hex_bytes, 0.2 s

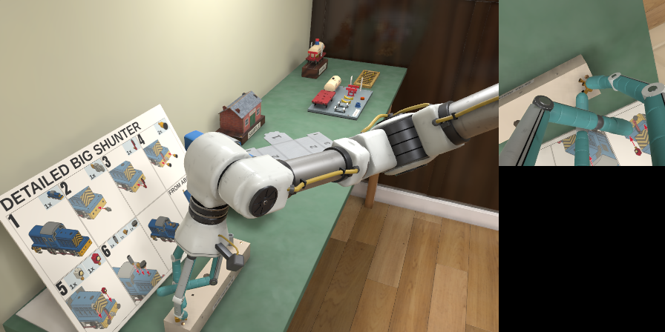R -105 608 536, -21 98 -4, -96 -21 -17, 38, tips 0 51 158, 10 6 200, -11 6 200. Base. Camera 676, 0 51 86, 100 -1 0

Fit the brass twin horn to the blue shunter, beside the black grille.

800800800800800800C78800800800800800800800800800800800800
